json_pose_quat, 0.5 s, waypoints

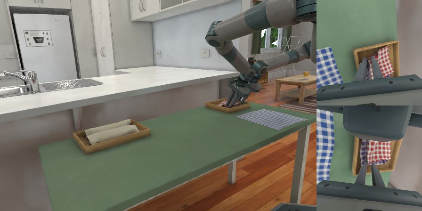R 646 -214 46, 47 0 -88, 88 0 47, 18. L 639 -89 37, 47 0 -88, 88 -1 47, 18. Base. Camera -260 1013 413, 82 -51 -25, -54 -84 -5
{"right": {"position": [0.646, -0.214, 0.046], "rotation": [0.171, 0.685, 0.687, 0.173], "gripper": 0.018}, "left": {"position": [0.639, -0.089, 0.037], "rotation": [0.171, 0.688, 0.684, 0.170], "gripper": 0.018}, "base": [0.000, 0.000, 0.000]}

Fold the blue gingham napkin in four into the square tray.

{"right": {"position": [0.636, -0.214, 0.064], "rotation": [0.168, 0.686, 0.688, 0.169], "gripper": 0.022}, "left": {"position": [0.629, -0.089, 0.056], "rotation": [0.168, 0.689, 0.685, 0.166], "gripper": 0.021}}
